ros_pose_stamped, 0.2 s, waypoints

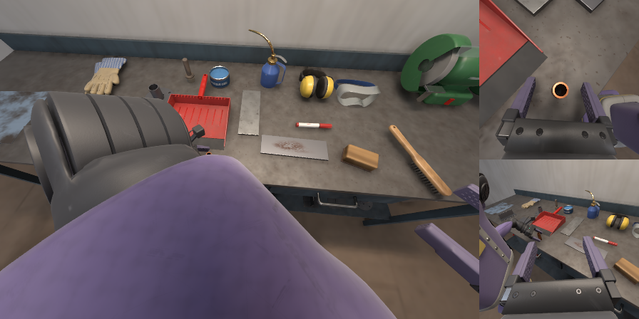R 258 -82 326, 13 98 -12, 99 -13 2, 68. L 146 299 33, 72 -13 -69, -17 -98 0, 68. Camera 64 48 507, 29 35 -89, 77 -64 0
right_pose: {position: {x: 0.2577, y: -0.0822, z: 0.3263}, orientation: {x: -0.559, y: -0.497, z: -0.503, w: 0.433}}
right_gripper: {position: 0.0680}
left_pose: {position: {x: 0.1459, y: 0.2991, z: 0.0330}, orientation: {x: 0.915, y: -0.079, z: 0.395, w: 0.036}}
left_gripper: {position: 0.0680}

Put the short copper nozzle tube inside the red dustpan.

right_pose: {position: {x: 0.2581, y: -0.0818, z: 0.3258}, orientation: {x: -0.559, y: -0.497, z: -0.504, w: 0.432}}
left_pose: {position: {x: 0.1458, y: 0.2990, z: 0.0328}, orientation: {x: 0.913, y: -0.081, z: 0.399, w: 0.036}}
left_gripper: {position: 0.0067}
